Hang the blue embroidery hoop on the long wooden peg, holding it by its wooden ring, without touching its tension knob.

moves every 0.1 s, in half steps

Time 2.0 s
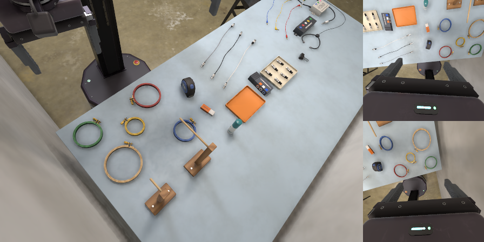C564 R460590322500600500415500448110e405519375 L550584370500600500415500448110e527520443

R500498504500500500491 L500500504
R511504505
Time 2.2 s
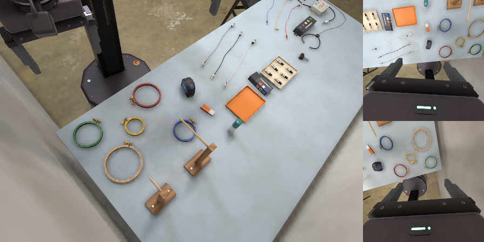C564 R460590322500600500415500448110e405519375 L550584370500600500415500448110e526520443

R526512507498498499475e525502502
R548526510497494493500e519508496
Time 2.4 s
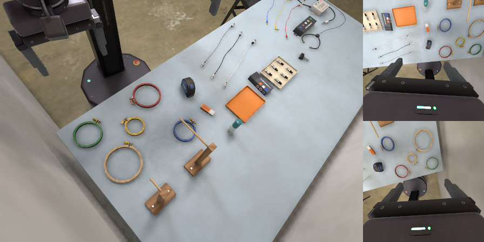C564 R464592322501600499416500447103e406519375 L550584370500600500415500448110e526520443

R566540512494488487461e509522482 L500500504
R574554510490484482500e501534469
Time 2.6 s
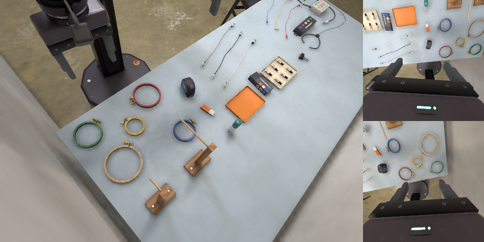C564 R472597323506600497419504442074e407521374 L551584370500600500415500448110e526520443

R574560510487480480476e493548460
R573566509485478479500e492560454
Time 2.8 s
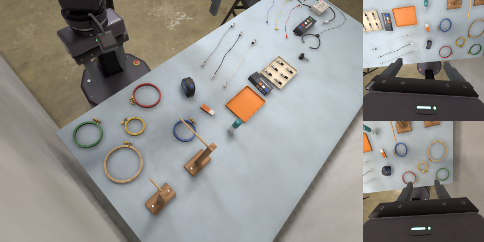C564 R481604324514599493424506435058e406526370 L551584370500600500415500448110e526520443

R572568506485480479487e498560458
R571570505485480479500
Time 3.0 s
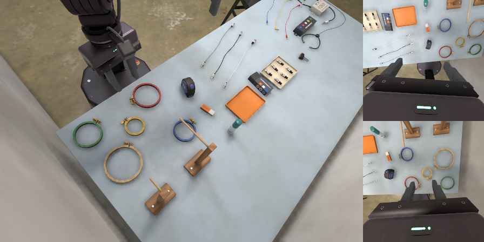C564 R487610324520597490428508431044e405532365 L550584370500600500415500448110e526520443

R566572505485480479488
R564574504484482480500
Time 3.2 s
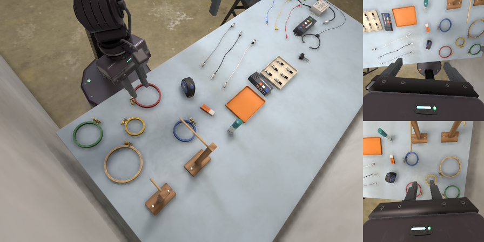C564 R494619324528595487434509425032e405537362 L550584370500600500415500448110e527520443

R562574500483482482500
R560578499483482482500e529550485 L497500505
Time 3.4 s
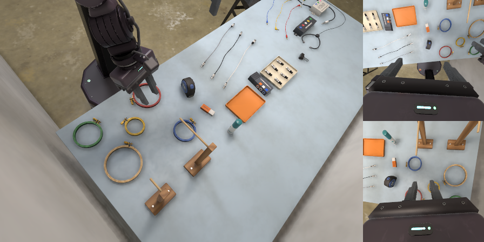C564 R503629324537591482442508419032e407543360 L550584370500600500415500448110e527520443

R559580498483484482500e532550487
R555580495482484484500e534556488
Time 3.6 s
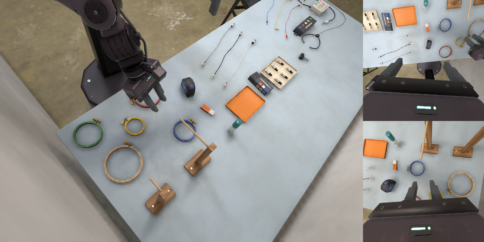C564 R510638323544587480447507415032e411548359 L550584370500600500415500448110e526520443

R552580493482484484497e533562490
R550582489482486484500e533578490
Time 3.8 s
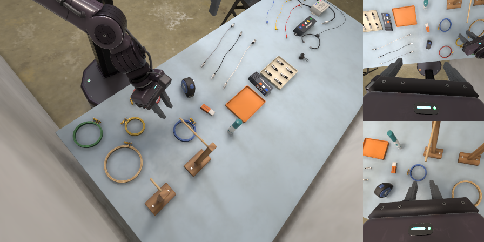C564 R514645323549584478451505413032e414554358 L550584370500600500415500448110e527520443

R548584485484488487500e537588495
R541584484488492492500e539592502
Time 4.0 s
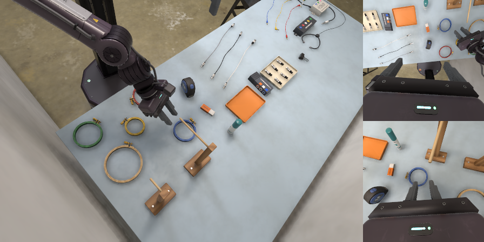C564 R521657320554580475456501410029e418563357 L550584370500600500415500448110e527520443

R536580481493496496500e545586512
R528568482
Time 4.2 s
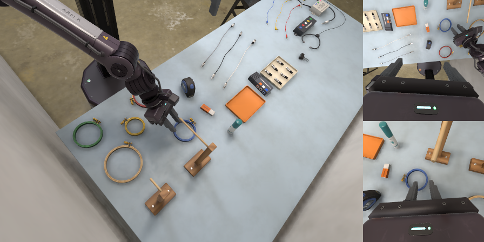C564 R525666318555579474457501410029e422572358 L550584370500600500415500448110e526520443

R516548489
R507524493498500499500
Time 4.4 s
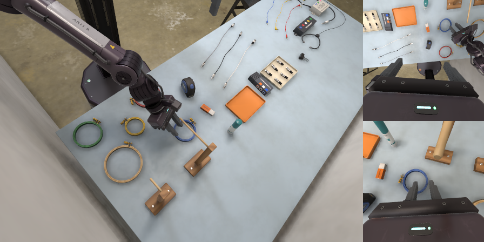C564 R527670317556579474457501410029e426577359 L551584370500600500415500448110e526520443

R499508497
hold
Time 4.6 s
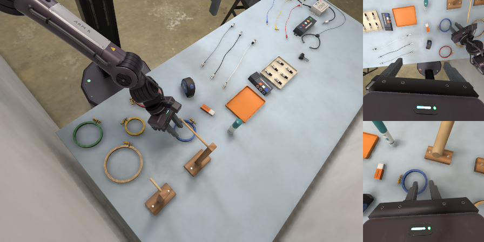C564 R527671317556579474457500410029e426578360 L550584370500600500415500448110e526520443

hold
hold
hold
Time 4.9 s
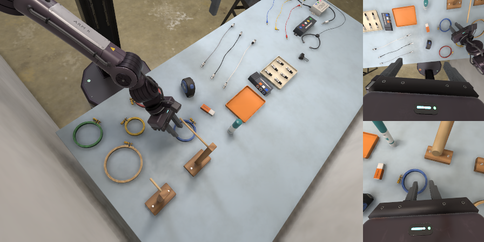C564 R527671317556579474457500410029e426578360 L550584370500600500415500448110e526520443

hold
R498496503
hold
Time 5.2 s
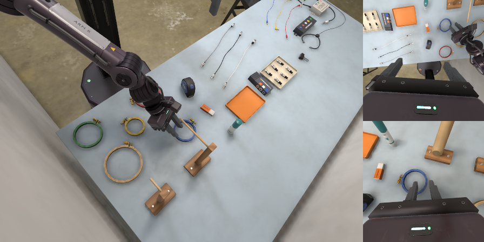C564 R527671317556579474457500410029e426578360 L550584370500600500415500448110e526520443

R496496502
hold
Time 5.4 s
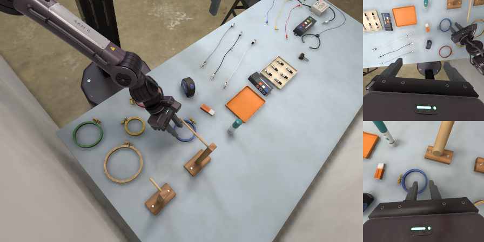C564 R527671317556579474457500410029e426578360 L550584370500600500415500448110e526520443

hold
R507508493
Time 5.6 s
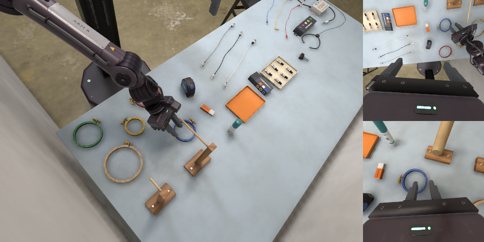C564 R527671317556579474457500410029e426578360 L550584370500600500415500448110e526520443

R515520484
R518530483
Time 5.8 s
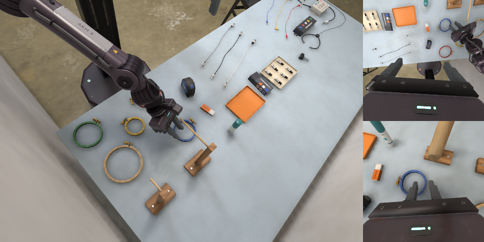C564 R528673315556579474457500410029e429581361 L550584370500600500415500448110e526520443

R515532484
R509530494
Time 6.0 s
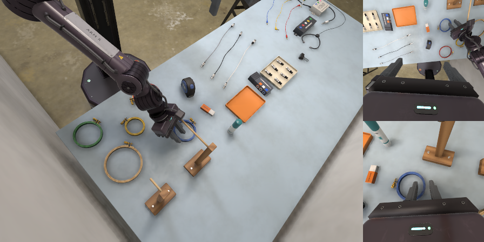C564 R531677313556579474458500409029e433585364 L551584370500600500415500448110e526520443

R500522500
R496510502
